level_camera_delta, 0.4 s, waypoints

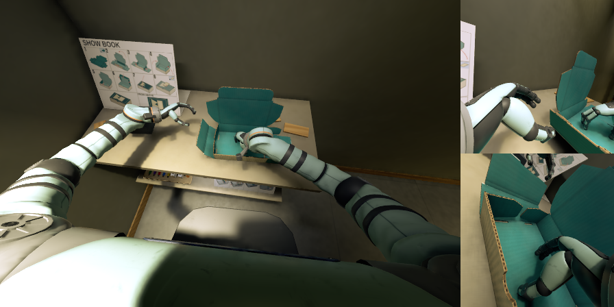R 42 589 353, 0 100 1, -42 -1 91, 60, tips 12 2 104, 17 75 105, 3 74 104. L -172 494 439, 84 50 -23, -35 17 -92, 50, tips 13 -8 104, 18 -70 105, 3 -71 105. Base. Head 6 56. Camera 603, -1 88 48, 100 1 0

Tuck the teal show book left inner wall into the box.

R501512499499500500499t500502500i501500500m500501501 L493525477506469497501t500500500i500500500m500500500 B500500500
